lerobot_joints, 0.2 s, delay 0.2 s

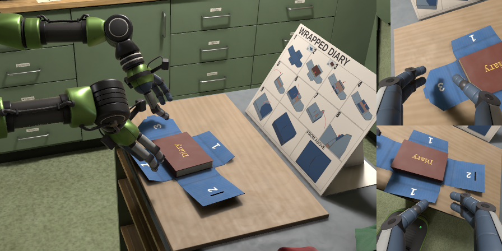R joints -6 -22 110 38 -78 48, 406 -116 88, 55 8 -83, 46 -86 22, 41, tips 0 -30 145, 12 29 147, -12 29 146. L joints -8 -10 100 37 -69 63, 501 116 87, 55 2 -83, -23 -96 -17, 50, tips 0 34 145, 12 -33 146, -12 -33 146. Torso joints 817. Base. Camera 214 -1104 799, 24 82 -52, 96 -26 3
{"right_j1.pos": -6.3, "right_j2.pos": -21.8, "right_j3.pos": 110.1, "right_j4.pos": 37.5, "right_j5.pos": -77.7, "right_j6.pos": 48.5, "right_grip.pos": 33, "right_thumb_x.pos": 0.0, "right_thumb_y.pos": -29.5, "right_thumb_z.pos": 145.4, "right_index_x.pos": 11.5, "right_index_y.pos": 28.6, "right_index_z.pos": 146.7, "right_middle_x.pos": -11.5, "right_middle_y.pos": 29.0, "right_middle_z.pos": 146.5, "left_j1.pos": -7.7, "left_j2.pos": -9.8, "left_j3.pos": 99.9, "left_j4.pos": 36.6, "left_j5.pos": -69.3, "left_j6.pos": 62.9, "left_grip.pos": 40, "left_thumb_x.pos": 0.0, "left_thumb_y.pos": 34.2, "left_thumb_z.pos": 145.3, "left_index_x.pos": 11.5, "left_index_y.pos": -33.2, "left_index_z.pos": 146.4, "left_middle_x.pos": -11.5, "left_middle_y.pos": -32.9, "left_middle_z.pos": 146.1, "t1.pos": 817.0, "forward.pos": 0.0, "left.pos": 0.0, "turn_left.pos": 0.0}

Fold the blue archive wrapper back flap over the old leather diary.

{"right_j1.pos": -11.4, "right_j2.pos": -24.1, "right_j3.pos": 105.5, "right_j4.pos": 35.8, "right_j5.pos": -63.5, "right_j6.pos": 54.6, "right_grip.pos": 33, "right_thumb_x.pos": 0.0, "right_thumb_y.pos": -29.8, "right_thumb_z.pos": 145.4, "right_index_x.pos": 11.5, "right_index_y.pos": 28.1, "right_index_z.pos": 146.3, "right_middle_x.pos": -11.5, "right_middle_y.pos": 29.3, "right_middle_z.pos": 146.5, "left_j1.pos": -17.4, "left_j2.pos": -3.6, "left_j3.pos": 90.7, "left_j4.pos": 34.3, "left_j5.pos": -61.3, "left_j6.pos": 69.6, "left_grip.pos": 40, "left_thumb_x.pos": 0.0, "left_thumb_y.pos": 34.3, "left_thumb_z.pos": 144.8, "left_index_x.pos": 11.5, "left_index_y.pos": -33.3, "left_index_z.pos": 146.4, "left_middle_x.pos": -11.5, "left_middle_y.pos": -33.2, "left_middle_z.pos": 146.2, "t1.pos": 816.9, "forward.pos": 0.2, "left.pos": 0.1, "turn_left.pos": 0.0}
